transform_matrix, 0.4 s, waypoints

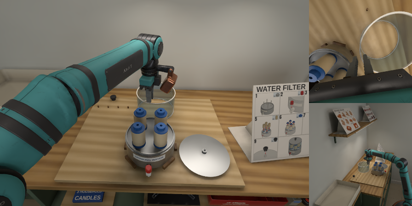R 632 -442 157, 0 0 -100, 87 -50 0, 17. Camera 65 -326 573, 77 -19 -61, -23 -97 1
matrix: 0.501 0.865 -0.002 0.632 0.865 -0.501 0.002 -0.442 0.000 -0.003 -1.000 0.157; gripper: 0.017

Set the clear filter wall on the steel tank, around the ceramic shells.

matrix: 0.501 0.865 -0.002 0.632 0.865 -0.501 0.002 -0.441 0.000 -0.003 -1.000 0.124
